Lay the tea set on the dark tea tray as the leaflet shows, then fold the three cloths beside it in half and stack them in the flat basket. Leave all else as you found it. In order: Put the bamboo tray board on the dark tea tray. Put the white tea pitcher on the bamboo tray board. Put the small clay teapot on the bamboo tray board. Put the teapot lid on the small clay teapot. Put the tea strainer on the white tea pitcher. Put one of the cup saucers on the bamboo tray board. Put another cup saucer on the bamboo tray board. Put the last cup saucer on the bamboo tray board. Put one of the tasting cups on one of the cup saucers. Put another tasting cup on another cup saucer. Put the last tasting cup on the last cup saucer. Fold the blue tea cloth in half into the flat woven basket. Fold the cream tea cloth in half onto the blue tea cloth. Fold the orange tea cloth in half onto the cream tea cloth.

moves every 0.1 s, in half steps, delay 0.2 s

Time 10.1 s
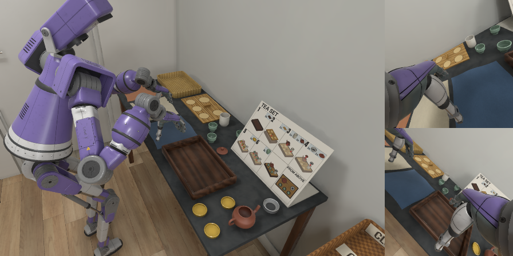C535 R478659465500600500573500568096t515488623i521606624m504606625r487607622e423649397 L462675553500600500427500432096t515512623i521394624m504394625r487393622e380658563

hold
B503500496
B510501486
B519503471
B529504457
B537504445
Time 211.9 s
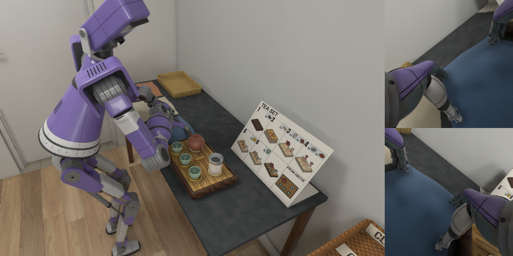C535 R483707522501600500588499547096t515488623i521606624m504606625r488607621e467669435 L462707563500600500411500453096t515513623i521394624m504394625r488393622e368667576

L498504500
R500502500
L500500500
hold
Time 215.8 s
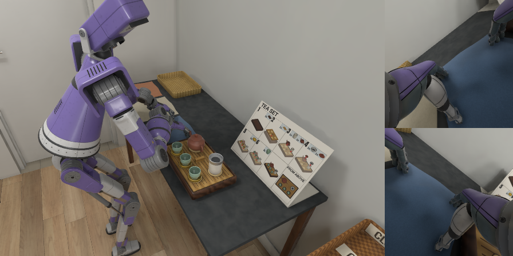C535 R483710523502600501588498547096t515487623i521606624m503606625r488607621e466669435 L462710563502600501412502453096t514513622i521394624m504394625r488393622e367668574

Rt501501501m501501501 Lm500498501
L498506500t502498501
Rm501502501
Rt501501500
hold
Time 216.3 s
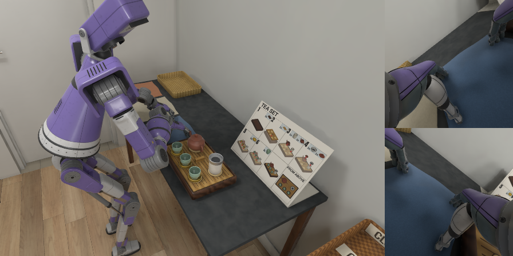C535 R483710523502600501588498547096t515488623i521606624m504605625r488607621e466669435 L462710563502600501412502453096t514512623i521394624m504394626r488393622e367668574

hold
hold
hold
Rt501502500 Lm499498500
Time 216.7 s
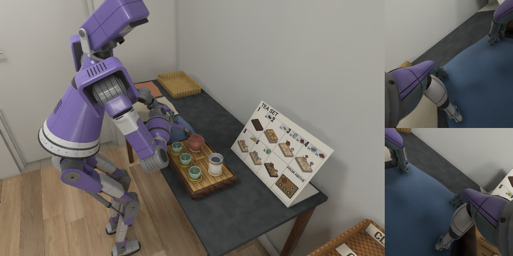C535 R483710522503600501588497547096t515487623i521606624m504606626r488607621e466669435 L462710563502600501412502453096t515512623i521394624m504394626r488393622e367668574

Rm502502499
Rt502503500 Lm499498499
Rt502504501 Lt502500500
Rt502505501
hold
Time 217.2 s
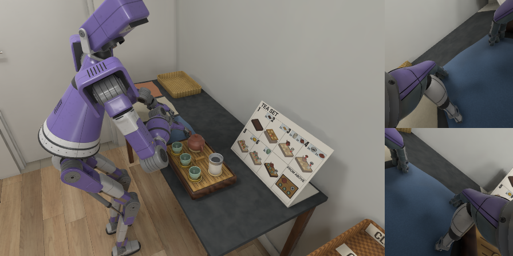C535 R483710522502600501588498547096t515488622i521606624m504607625r488607621e466670435 L462710562502600501412502453096t515512623i521394624m504394625r488393622e367668574

Lm500499500
Rt501504501m501501501
Lt503499500
hold
Rm501501501 Lt503498500
hold
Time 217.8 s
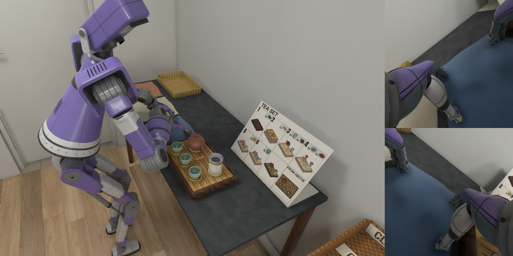C535 R483710522502600500588498547096t515489622i521606624m504607625r488607621e466669435 L462710563502600501412502453096t515512623i521394624m504393625r488393622e367668574

Lt503497501m500500501
Lt503496501
Lm500501501
Rm501501500
hold
Lm501502500
hold
Rm501500500
Rt500513503i500491501m501496499r500495500 Lt500492503i500509502m500506501r500504500
R502506501499500502500i500486502m500490500r500490500 Lt499493502i500514501m500511500r500509500
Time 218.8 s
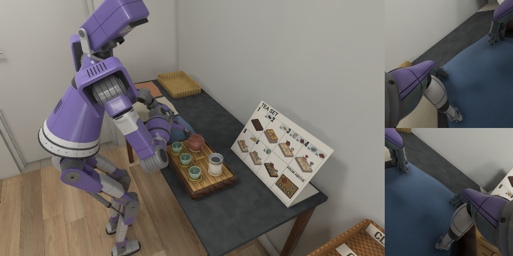C535 R483710522503600501588498547096t515489622i521606624m504607626r488607621e466669435 L461710563502600501412502453096t516511623i521394624m504392625r488393622e367668574

Rt500513502i500490501m500488500r500487500 L502508500t499494502i500514501m500513500r500511500
Rt500505501i500494500m500486500r500489500 Lt500496501i500504500m500512500r500511500
R500508498t500506501i500498500m500498501r500495500 Lt500492502i500501500m500502501r500505500
Rt500525501i499488501m500494501r500498500 L498506500t501473504i499510501m500506501r500504500
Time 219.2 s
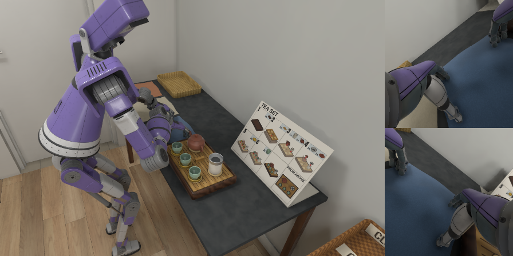C535 R483710523502600500588499547087t515495624i521594625m504600625r488594621e466669435 L462710563502600500412502453093t515512623i521408625m504400625r488405622e367668574

Rt502544498i499478500m500489501r500498500 Lt501455502i499521500m500511501
Rt503552493i499474498m500485500 L500508502t502446498i499525498m500515500
R504508499i500479497m500486499r500497500 Lt503453494i500520497m500513499r500503500
R509508502t503538489i500484496m500485498r500492500 L506510507t504458491i500513497m500512499r500508500
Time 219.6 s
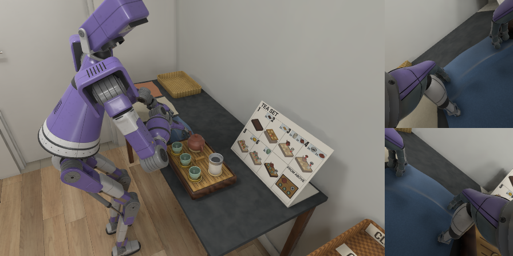C535 R482710522501600500588499547065t515507625i520580626m504593626r488591621e466669435 L461710562502600500412501453070t514498626i520421626m504406626r488408622e367668574

Rt501514494i500488497m500483498r500487500 L508508508t503472493i500503499m500507499r500510500
Rt499497501i500494499m500486499r500484500 L505504505t502481493i500509498m500516499r500513500
Rt498489505i500499501m500492500r500483500 Lt499504501i500505500m500510500r500515500
R495506497t498488505m500496501r500487500 L498504499t499510503i500502501m500508500r500516500
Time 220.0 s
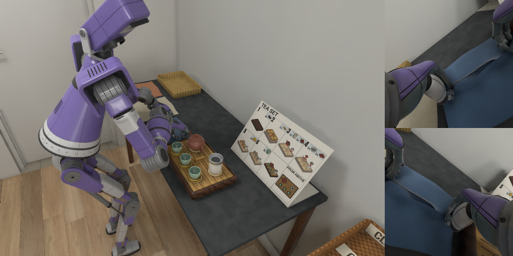C535 R484710523502600500588498547008t517545618i520561623m504575624r488578621e466669435 L462710563501600500412501453014t517459619i520438623m504422624r488419622e367668574

R498506499t499490504i500501501r500491500 Lt499511504m500503501r500514500
Rt499493502i501502501 L500504500t499508503r500509500
R498508499t500495502r500497500 Lt499506502i501499501
Rt500494502 Lr500503500
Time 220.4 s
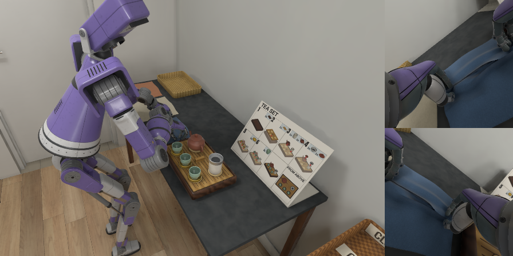C535 R484710523502600500588498547016t516535622i520561624m504572624r488565621e466669435 L462710563502600501412502453017t516467622i520440624m504430624r488435622e367668574

Rm500500501 Lm500501500r500503500
hold
Rt500499500i500499500m500498500 Lt500499500i500503500m500503500
Rt501513496i499492498m500494499 Lt501485496i499511497m500507499
R496506499t503526488i499484494m500490497 Lt503472488i499518493m500511497
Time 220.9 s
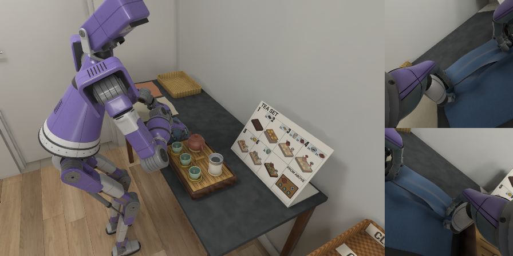C535 R484710523502600500588498547017t516535623i521561624m504571625r488563621e466669435 L462710563503600501412503453018t516468623i521439625m504431625r488440622e367668574

Rt504532483i499480492m500487496r500499500 L498508499t504466482i499521490m500515495r500502500
Rt503526486i499482493m500488497r500498500 Lt504472484i499519491m500512496r500503500
R498506499t503525486i499481492m500493499r500497500 Lt504472484i499520491m500508498
Rt504525486i499479492r500496500 Lt505472484i501521491r500503500
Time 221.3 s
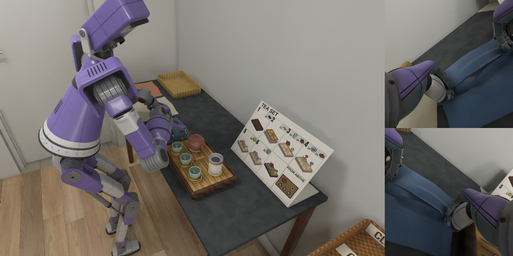C535 R484710523502600500588498547002t517544620i521558623m504563622r488563621e466670435 L462710563503600501412503453002t516459621i520445623m504439622r488440622e367668574

Rt505526485i501477491m501495499r500496500 Lt505471484i500523491m501506499r500503500
Rt505527484m501494498 Lt504470483i498523490m501506498r500503500
Rt503528484i495478491m500493498r500497500 L498508499t504469483i497524490m500507498r500503500
Ri495478490r500497500 Lt504467482i498525488m500507497r500503500
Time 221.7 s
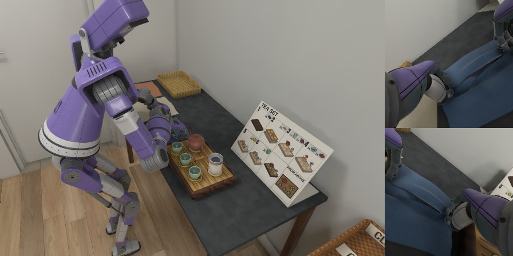C535 R484710522502600500588498547000t517545620i525556624m504559622r488559621e466669435 L462710563503600501412503453000t516459621i522445624m504444622r488444622e367668574

R498508499t504529483m500493498 L498508500m500507497
R501508496t506530482i498475488m501493497r500497500 L498508499t504466481i497526488m501508497r500503499
hold
R501506496 L498506500t505465480r500502500
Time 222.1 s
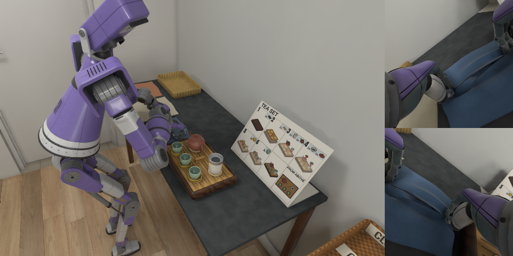C535 R483710523502600501588498547000t515546620i521557625m504557623r488555622e466670435 L462710563503600501412503453000t516459622i521446625m504445623r488448622e367668574

Rm500492497 Li497528486m500508496r500502500
Ri497475488 Lt505464479r500502500
Lm500509496
Rt505531481r500499500
Lr500501500
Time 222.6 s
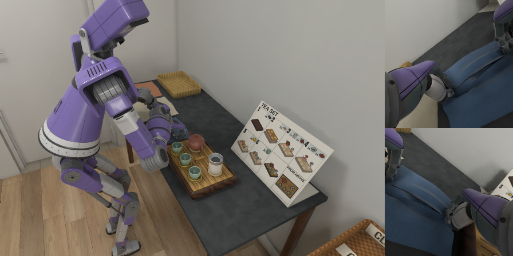C535 R483710523502600501588498547000t515545621i522556625m504557623r488553622e466670435 L462710563503600501412503453000t516459622i522446626m505446623r488451622e367668574

Ri497475488 Lt505463479i497529486
Ri497474488m501492496
Lm500509495r500501500
Lt505463478i497530485m500510495r500502500
R499506496t505532481i497474487r500499500 L498504500t505462478
R499502496m501491496 L498502500
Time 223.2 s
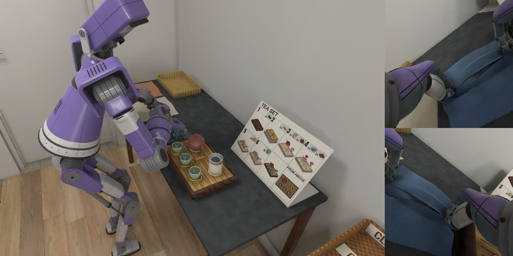C535 R483710523502600501588498547000t515545621i522556626m504557623r488553622e466669435 L462710563503600501412503453000t516459623i521446627m505446624r487451622e367668574

R499496496 L498496500500500502500
R500490498i497473487 L500490500
R502486500t506533480m500491496r500499500 L500486500i496532484m499510495
R502484500 L500484500500500502500
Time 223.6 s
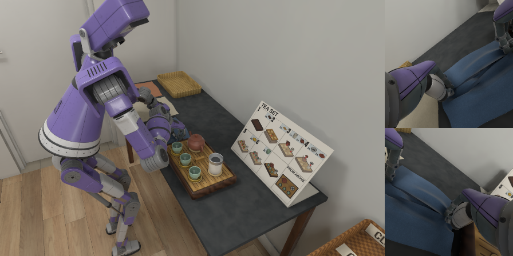C535 R483709522501600500588499547000t515546622i522556626m505557624r488552622e466670435 L462709563502600501412502453000t517458623i522445627m505447624r487453622e367668574

R500484500m500491496 L500484500
R500484500 L500484500m501510495
R500486500i497472486 L500484502
R500486500 L500486502
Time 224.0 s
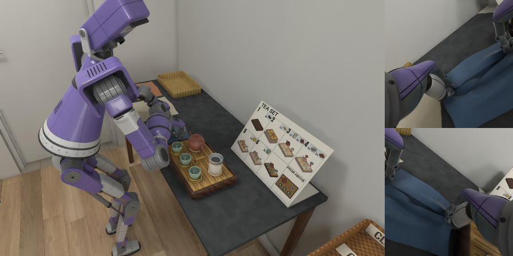C535 R483705522502600500588499547000t515546622i522556626m504556624r488551622e467669436 L462705562501600501412501453000t517458623i522445627m503447624r487453622e368668575

R500486498 L500486502
R500490498m500490495r500499500 L500490500
L500496500500500502500
hold
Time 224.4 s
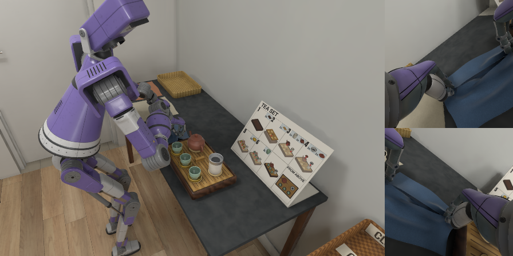C535 R483702522501600500588499547000t515546622i522556626m504556624r488551622e467669436 L462702563501600501412501453000t517458623i522445627m504447624r487453622e369667576

L500500500
hold
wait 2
R500496500 L500496500
R500490500 L500490500
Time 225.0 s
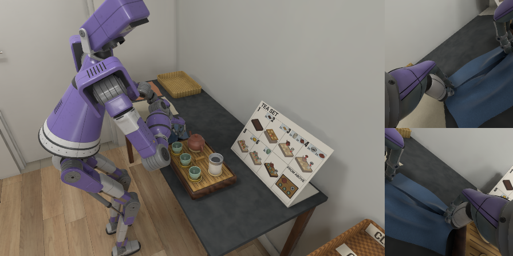C535 R483702522501600500588499547000t515546622i522556626m503556624r488550622e467669436 L462702563500600501412501453000t517458623i522445627m504447624r487453622e369668576

R502482501500500502500 L500482502
R502476501 L500476502
R502472501 L502472501
R502472501e515492509 L502472501498500500500
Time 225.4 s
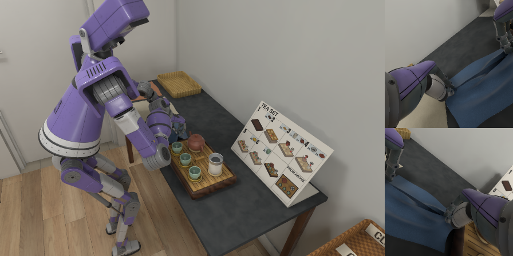C535 R483698522501600500588499547000t515546622i522556626m503556624r488550622e468669437 L462698563501600501412501453000t517458623i522445627m504447624r487453622e370667576

R505472503 L504472501
R505472503 L507474502
R507472504500498502500 L509474504
R509474504 L509474504
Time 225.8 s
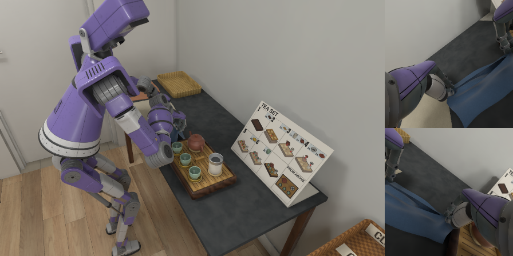C535 R484693523501600500588499547000t515546622i522556626m503556624r488550622e470667439 L463693563501600500412501453000t517458623i522445627m504447624r487453622e372667577

R512474507 L512472505
R512476507 L512474507
R514476507 L515476509
R516476508 L516478508
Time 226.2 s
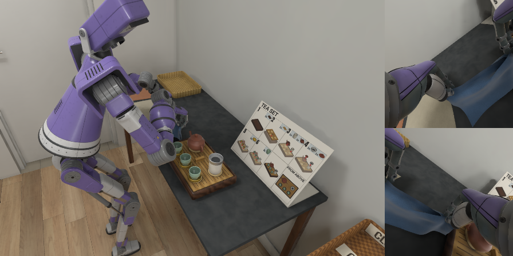C535 R486687524500600501588500548000t515546622i522555626m503556624r488550622e473666441 L465687564501600500412501453000t517458623i522445627m504447624r487453622e377667578

R516478508 L516478506
R516478508 L515478509
R514478507 L515478509e524492513
R512478507 L514478507
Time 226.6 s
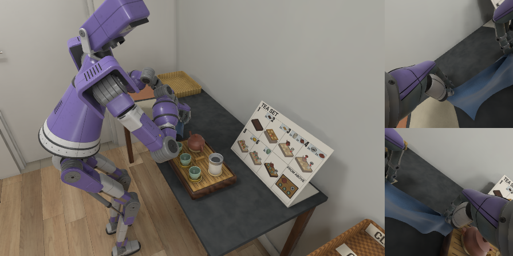C535 R490682526500600501588500548000t515546622i522555626m503556624r488550622e475665444 L468682566500600500412500453000t517458623i522445627m504447624r487453622e382667579

R512482507 L512482505
R510486506 L509486504
R507492502 L505492505
R504494501 L505494503
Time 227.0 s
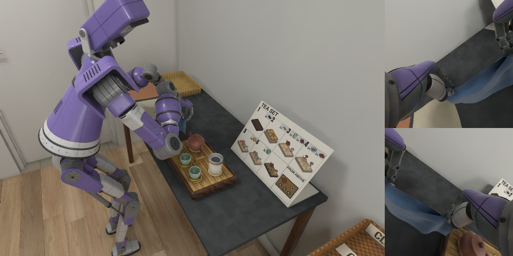C535 R492678527500600500588500548000t515546622i522555626m503556624r488550622e478663447 L471678567500600500412500453000t517458623i522445627m504447624r487453622e387665581

L502496501
hold
R500500500
hold
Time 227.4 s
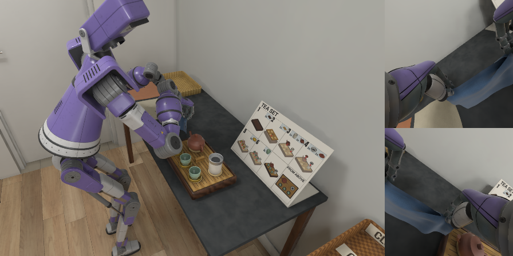C535 R493677528500600501588500548000t515546622i522555626m503556624r488550622e478662448 L472677567500600500412500453000t517458623i522445627m504447624r487453622e389665582

hold
hold
hold
hold
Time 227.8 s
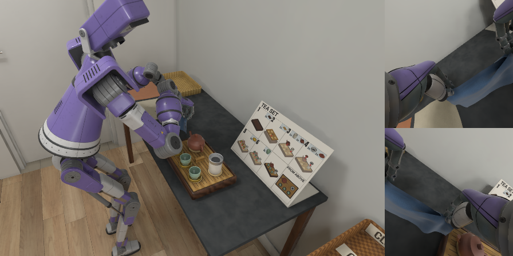C535 R493677528500600501588500548000t515546622i522555626m503556624r488550622e478662448 L472677567500600500412500453000t517458623i522445627m504447624r487453622e389665582

hold
hold
hold
hold
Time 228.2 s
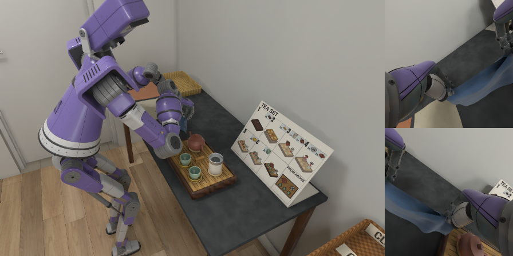C535 R493677528500600501588500548000t515546622i522555626m503556624r488550622e478662448 L472677567500600500412500453000t517458623i522445627m504447624r487453622e389665582

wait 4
R505496503 L505498503
R507492504 L509494504
R514488507500502500500 L514488507
R519484510 L517482510
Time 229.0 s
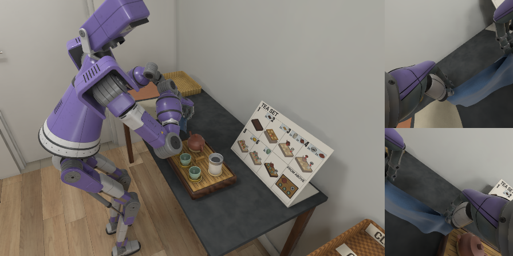C535 R493677528500600501588500548000t515546622i522555626m503556624r488550622e478662448 L472676568500600500412500453000t517458623i522445627m504447624r487453622e389665582

R519482512 L519482512
R521480511 L521482511
R521480511e518482514 L521482511
R519482510 L519482510498500500500
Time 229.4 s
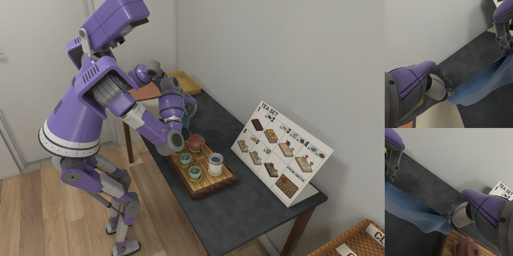C535 R497673530500600500588500547000t515546622i522555626m503556624r488550622e480661451 L476673570500600500412500453000t517458623i522445627m504447624r487453622e394664582

R512488507 L514488507
R509492504 L509492504
R505496503 L505496503
hold
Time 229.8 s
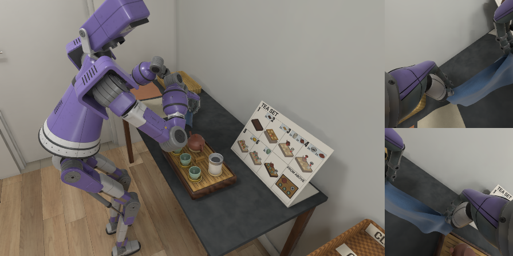C535 R501670532500600500588500547000t515546622i522555626m503556624r488550622e483658454 L480670572500600499412500453000t517458623i522445627m504447624r487453622e399662583

hold
hold
hold
hold
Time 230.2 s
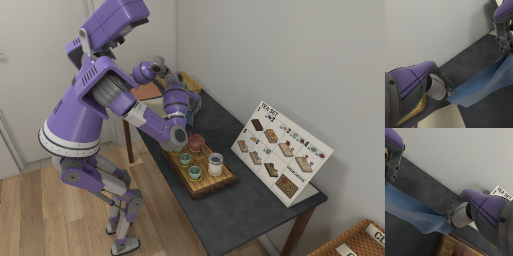C535 R502669532500600500588500547000t515546622i522555626m503556624r488550622e484657454 L480669572500600499412500453000t517458623i522445627m504447624r487453622e400662583

B500502500
B500505500
B500509500
B500511500
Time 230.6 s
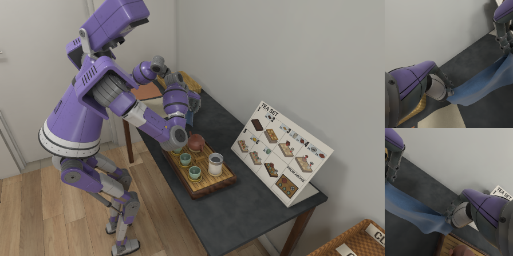C535 R502669532500600501588500547000t515546622i522555626m503556624r488550622e483657454 L480669572500600499412500453000t517458623i522445627m504447624r487453622e400662583

B501514500
B501516500
B501519500
B500521500
